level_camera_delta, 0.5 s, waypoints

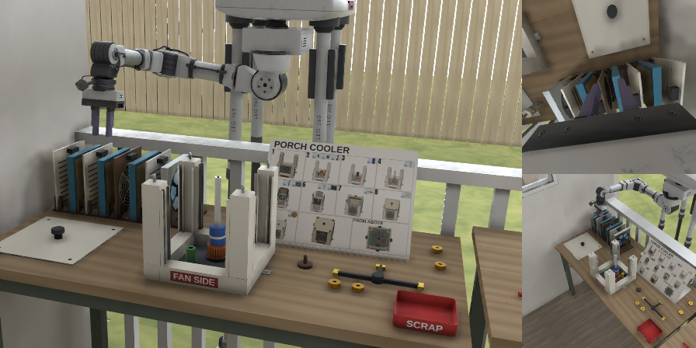R -446 387 1664, -4 99 -13, -96 0 28, 32. Base. Camera 658, 1 29 96, 100 -3 0

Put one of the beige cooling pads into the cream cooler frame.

R406518568496500501500 B500500500
